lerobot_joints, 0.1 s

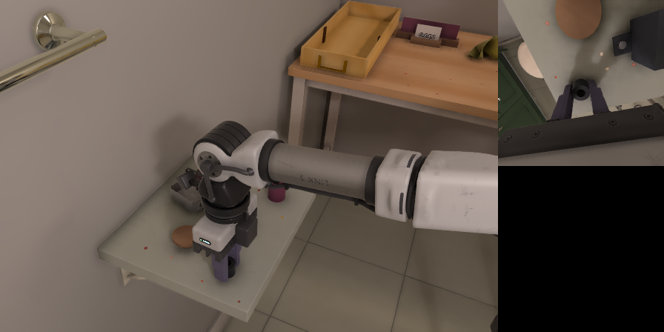R joints 9 90 103 56 82 80 -2, 773 -396 15, 0 1 -100, -88 -47 0, 26. Torso joints 626. Camera 1015 13 571, -45 -66 -60, -83 55 2
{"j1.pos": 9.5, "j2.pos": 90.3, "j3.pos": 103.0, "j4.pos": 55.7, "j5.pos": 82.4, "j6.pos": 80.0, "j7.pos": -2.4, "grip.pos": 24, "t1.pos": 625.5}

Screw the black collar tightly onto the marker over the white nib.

{"j1.pos": 9.4, "j2.pos": 90.6, "j3.pos": 102.9, "j4.pos": 55.9, "j5.pos": 82.2, "j6.pos": 80.2, "j7.pos": -2.5, "grip.pos": 0, "t1.pos": 625.6}
